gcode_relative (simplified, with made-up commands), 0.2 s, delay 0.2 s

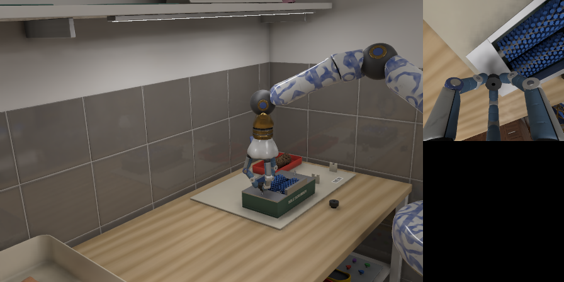R 602 119 96, 1 0 -100, -89 -46 -1, 23, tips 0 -20 146, 17 10 145, -17 10 145. Base. Camera -127 1042 586, 68 -67 -28, -71 -70 -4

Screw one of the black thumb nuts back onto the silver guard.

G91 G1 X0.3 Y1.2 Z-0.2 A0.0 B0.0 C0.0 S8.5
